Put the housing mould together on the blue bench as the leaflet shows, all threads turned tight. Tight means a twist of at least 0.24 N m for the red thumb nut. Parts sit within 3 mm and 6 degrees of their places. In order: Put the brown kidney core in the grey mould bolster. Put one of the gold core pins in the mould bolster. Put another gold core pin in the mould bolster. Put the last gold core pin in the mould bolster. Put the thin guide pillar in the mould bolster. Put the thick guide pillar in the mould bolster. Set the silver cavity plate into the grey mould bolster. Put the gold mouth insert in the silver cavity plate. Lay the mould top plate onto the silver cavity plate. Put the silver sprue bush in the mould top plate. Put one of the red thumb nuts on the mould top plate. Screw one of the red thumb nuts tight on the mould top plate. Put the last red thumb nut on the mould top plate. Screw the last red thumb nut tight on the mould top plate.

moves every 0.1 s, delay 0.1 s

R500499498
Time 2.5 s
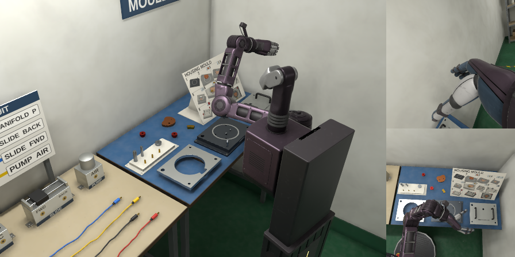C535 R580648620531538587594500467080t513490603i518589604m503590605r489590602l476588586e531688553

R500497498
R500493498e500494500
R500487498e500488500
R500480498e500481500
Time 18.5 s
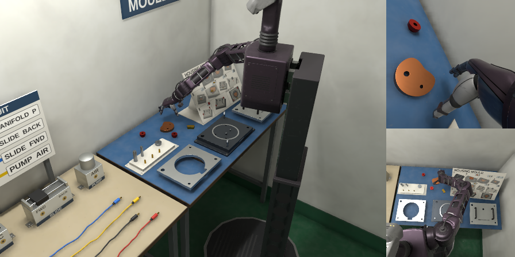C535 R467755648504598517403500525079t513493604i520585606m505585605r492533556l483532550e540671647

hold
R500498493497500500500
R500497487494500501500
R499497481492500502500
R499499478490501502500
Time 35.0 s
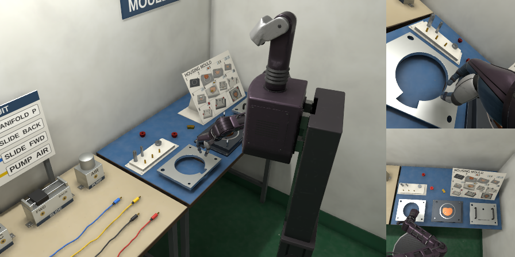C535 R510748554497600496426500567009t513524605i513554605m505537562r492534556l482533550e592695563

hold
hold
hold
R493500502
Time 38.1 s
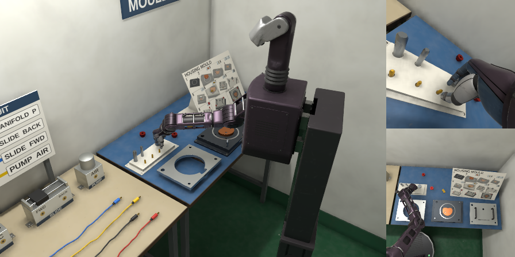C535 R458756577500600500438500579009t513524605i513554605m505537562r492534556l482533550e540701553

R500513498
R500511499
R500507499
R500503499
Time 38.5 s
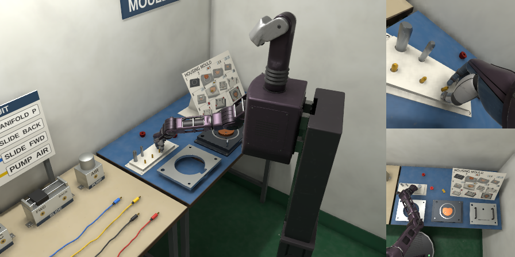C535 R458761577500600500438500579009t513524605i513554605m505537562r492534556l482533550e539701552

hold
hold
R501499499t500506500i500496500
hold
R501499500t500506500i500496500
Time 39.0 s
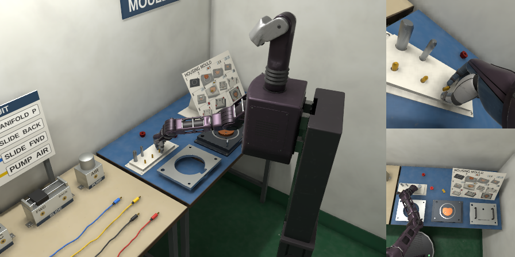C535 R458762577500600500438500579005t513526605i513552605m505537562r492534556l482533550e539701551

Rt500506500i501495500
Rt500505500
hold
Rt500504499i500497499m500500499r500500499l500500499
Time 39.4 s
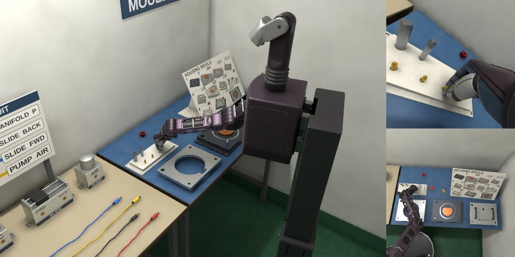C535 R459762577500600500438500579000t513531605i514549606m505537562r492534556l482533550e539701552

Rt500503498m500500498r500500498l500500498
hold
R500498499m500500498r500500498
R500495499
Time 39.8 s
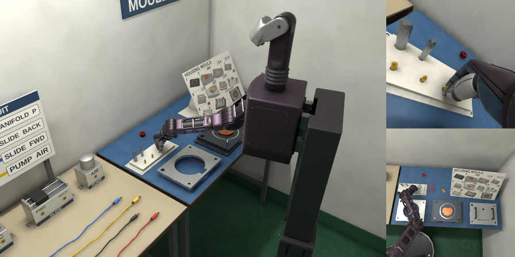C535 R459762577500600500438500579000t513531604i513549606m505537560r492534554l482533548e539701552

R500491499
R501488499
R501485498
R500482498
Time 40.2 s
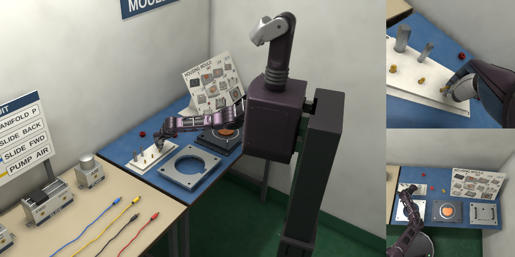C535 R459758577500600500438500579000t513531604i513549606m505537560r492534553l482533548e540701553

R500483499
R500486499
R500492499
hold
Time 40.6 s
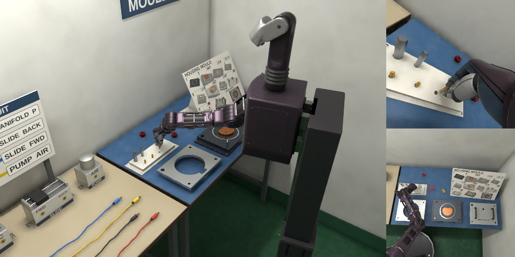C535 R459752577500600500438500579000t513531604i513549606m505537560r492534553l482533548e541700555

hold
hold
B500500495
B499500482
B499500464
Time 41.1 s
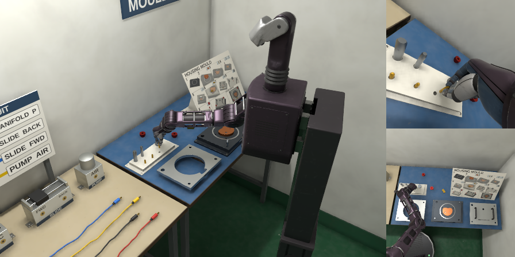C535 R459752578500600500439500579000t513531604i513549606m505537560r492534553l482533548e543700555

B498501447
B498501437
B498501436
B498500442
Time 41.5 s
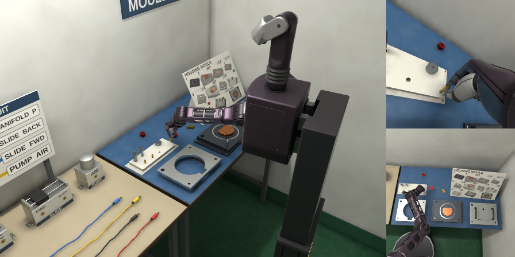C535 R478752593500600500452500588000t513531604i513549606m505537560r492534553l482533548e558700558

B499500456
B499500475
hold
hold
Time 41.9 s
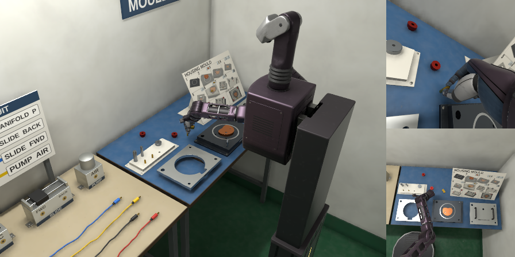C535 R493752602500600500462500592000t513531604i513549606m505537560r492534553l482533548e566700558

hold
hold
hold
R503499499500498500500
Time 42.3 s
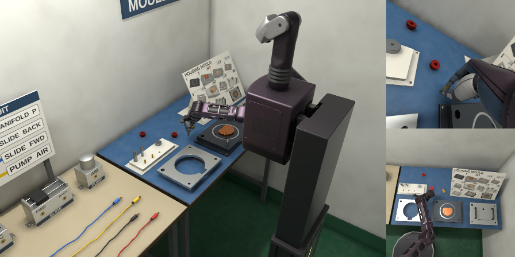C535 R492752602500600500461500592000t513531604i513549606m505537560r492534553l482533548e566700558

R507499498500495500500
R514498498500490500500
R521497499500486500500
R526496499500483500500
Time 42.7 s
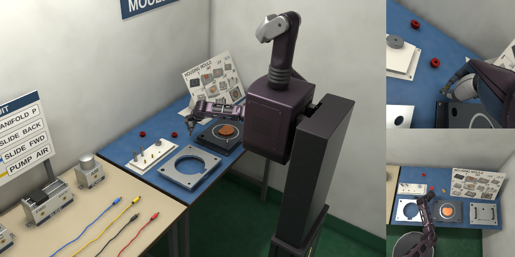C535 R498751602500600500450500587000t513531604i513549606m505537560r492534553l482533548e574700561

R529496499500482500500
R530495498500481500500
R530494498500480500500
R530493498499480500500
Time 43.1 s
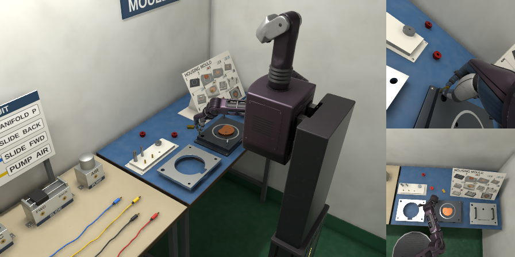C535 R510749601500600501429500570000t513531604i513549606m505537560r492534553l482533548e590695565

R531494499499480500500
R531495499499481500500
R531496499500481500500
R530498498500480500500
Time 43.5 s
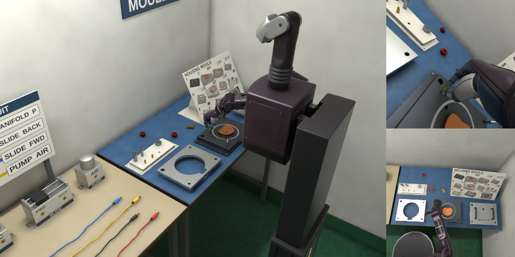C535 R522747601500600501412500548000t513531604i513549606m505537560r492534553l482533548e604685570

R530501498499480500500
R529504499499481500500
R528507500500481500500
R523511500500482500500
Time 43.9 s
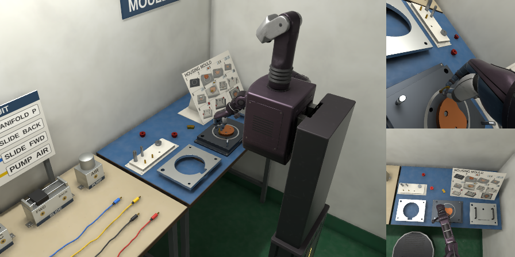C535 R534749601500600500402500522000t513531604i513549606m505537560r492534553l482533548e611675573

R518513499500484500500
R512511498500488500500
R507508498500492500500
R503504499
